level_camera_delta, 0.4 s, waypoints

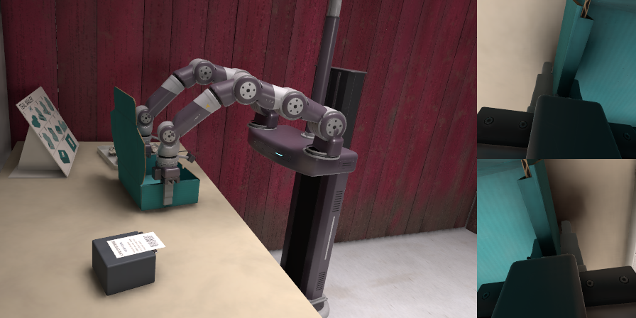R -324 523 1346, -4 100 3, -51 -4 86, 15. L -177 516 1106, 3 100 0, -51 1 86, 13. Base. Camera 551, 3 30 95, 99 -11 0

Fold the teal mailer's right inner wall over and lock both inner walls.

R495508502503500502494 L495507501500501501487 B500500500
